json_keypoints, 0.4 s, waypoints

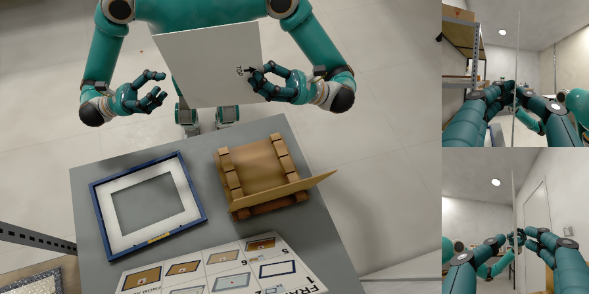R 419 -108 276, 3 84 53, 100 -7 5, 29, tips 0 -24 146, 12 23 147, -12 23 146. L 434 116 317, -6 -93 36, -100 5 -3, 0, tips 0 7 145, 12 -7 146, -12 -6 146. Camera 852 1 858, -42 4 -91, 6 100 2
{"right": {"points": [415.3, -209.7, 212.0, 394.5, -106.6, 274.9, 443.5, -109.9, 277.3], "thumb": [0.0, -23.6, 145.6], "index": [11.5, 22.7, 146.5], "middle": [-11.5, 22.6, 146.4]}, "left": {"points": [441.0, 227.5, 273.5, 423.8, 116.5, 316.9, 443.8, 115.4, 317.4], "thumb": [0.0, 6.7, 144.7], "index": [11.5, -6.6, 145.7], "middle": [-11.5, -6.4, 145.5]}}

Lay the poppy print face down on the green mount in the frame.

{"right": {"points": [411.2, -170.1, 222.0, 400.9, -70.1, 289.5, 433.8, -73.2, 291.1], "thumb": [0.0, -14.9, 145.5], "index": [11.5, 14.3, 146.5], "middle": [-11.5, 14.4, 146.4]}, "left": {"points": [440.8, 227.8, 273.5, 423.7, 116.8, 317.0, 443.6, 115.8, 317.6], "thumb": [0.0, -12.4, 134.6], "index": [11.5, 10.3, 136.8], "middle": [-11.5, 9.0, 138.1]}}
